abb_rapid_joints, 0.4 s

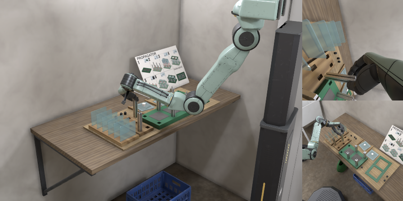R joints -21 26 86 -54 -93 7, 671 20 1051, -17 -68 -71, 97 -25 0, 15, tips 19 39 149, 30 72 151, 8 73 150, -14 50 68. Torso joints 770. Base. Camera -383 1640 1913, 46 -79 -41, -86 -50 0
MoveAbsJ [-20.8,26.0,85.9,-53.8,-93.1,6.9], vmax, fine, tool0;
g_MoveTo 14.7;
Set_thumb [19.3,38.6,148.5];
Set_index [30.4,72.1,150.6];
Set_middle [7.8,72.6,149.6];
Set_ring [-13.6,50.5,68.1];
Set_torso [770.0];
Set_base [0.0,0.0,0.0];

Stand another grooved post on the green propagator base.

MoveAbsJ [-13.7,22.5,92.4,-51.4,-89.9,0.4], vmax, fine, tool0;
g_MoveTo 0.1;
Set_thumb [20.3,53.6,144.5];
Set_index [28.9,61.9,147.4];
Set_middle [7.4,66.3,147.0];
Set_ring [-13.5,50.6,67.8];
